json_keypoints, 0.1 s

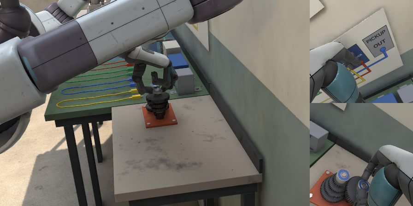R 504 236 91, 5 4 -100, 100 -5 5, 11, tips 24 35 132, 26 79 136, 9 55 79. L 625 532 335, 0 0 -100, -100 0 0, 119, tips 21 13 152, 30 -130 154, 6 -130 154. Camera 343 -939 563, 12 91 -39, 98 -16 -9
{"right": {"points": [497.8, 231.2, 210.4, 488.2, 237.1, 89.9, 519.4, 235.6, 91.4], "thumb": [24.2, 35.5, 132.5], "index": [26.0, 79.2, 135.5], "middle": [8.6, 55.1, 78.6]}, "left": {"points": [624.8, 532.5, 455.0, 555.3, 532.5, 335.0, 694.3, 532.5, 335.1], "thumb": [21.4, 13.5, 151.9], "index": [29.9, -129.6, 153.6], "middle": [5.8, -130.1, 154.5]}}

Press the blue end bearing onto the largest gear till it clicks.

{"right": {"points": [498.1, 231.1, 201.4, 493.8, 236.8, 81.2, 513.8, 235.8, 82.1], "thumb": [26.2, 52.5, 125.5], "index": [30.0, 60.2, 125.5], "middle": [8.6, 56.1, 78.6]}, "left": {"points": [625.1, 532.7, 454.8, 555.6, 532.8, 334.8, 694.6, 532.7, 334.8]}}
